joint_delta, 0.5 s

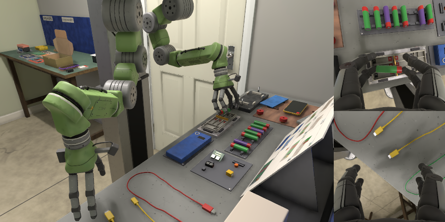R joints 71 -15 64 66 69 -155 51, 220 -570 83, 3 2 -100, 58 -82 0, 126, tips 18 -74 147, 18 74 147, -18 74 147, -18 -74 147. L joints -10 -65 75 95 41 -99 112, 379 94 70, 34 -25 -91, -35 -93 13, 59, tips 18 37 146, 18 -37 146, -18 -39 147, -18 38 147. Torso joints 737. Base. Camera 638 -876 537, -46 77 -44, 87 50 -3

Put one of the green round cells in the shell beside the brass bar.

L510473452574468512583501t500500500i500500500m500509499r500492499
